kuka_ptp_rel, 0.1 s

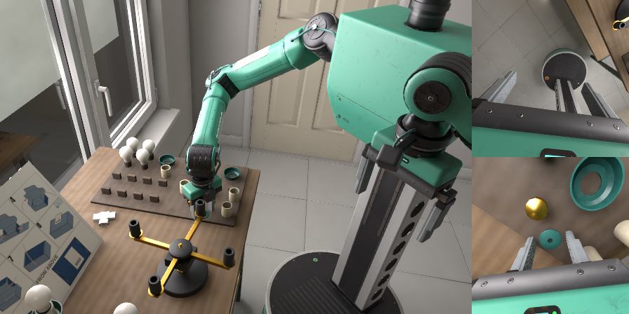R joints 34 48 -61 108 -128 84 136, 474 -256 21, 0 1 -100, -99 -11 0, 51. L joints 101 60 -76 129 -70 105 -108, 411 253 443, 0 0 -100, 0 -100 0, 110. Torso joints 766. Base. Camera 850 454 840, -45 -66 -60, -84 54 4

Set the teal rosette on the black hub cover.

R: GRIP(31.8)
